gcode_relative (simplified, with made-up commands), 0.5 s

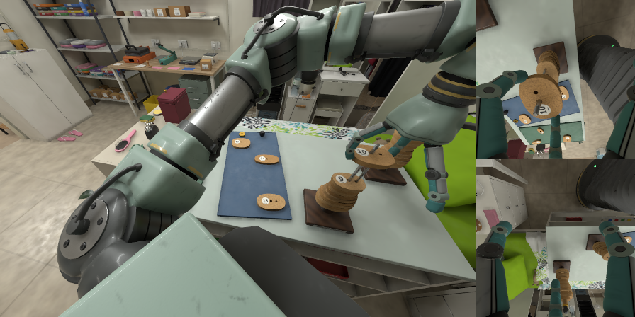R 465 -369 431, 0 0 -100, 0 100 0, 142, tips 0 -82 147, 71 41 147, -71 41 147. L 476 -11 286, 3 3 -100, -67 -74 -4, 135, tips 0 112 126, 50 -28 146, -50 -29 146. Base. Head 43 45. Camera 86 54 542, 51 48 -71, 68 -73 0

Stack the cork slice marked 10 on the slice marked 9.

T2 G91 G1 X-0.2 Y-0.4 Z-8.6 A0.7 B-0.5 C0.0 S120.2
